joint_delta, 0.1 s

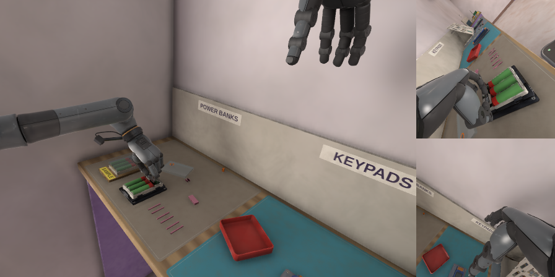R joints 105 40 -61 71 -107 91 -128, 606 33 441, 0 0 -100, 100 0 0, 96, tips 17 -13 122, 29 106 124, 6 107 125, -18 107 121. L joints 0 55 3 94 91 -75 -78, 499 422 27, 19 1 -98, -28 96 -5, 7, tips 17 -29 107, 25 -61 109, 6 -44 67, -13 -41 60. Torso joints 705. Camera 246 -155 457, 58 70 -42, 79 -61 7

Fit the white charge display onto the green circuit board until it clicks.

R500499500498500500499500 L501499498497499500498493t501498499i500503499m500500500r500500500
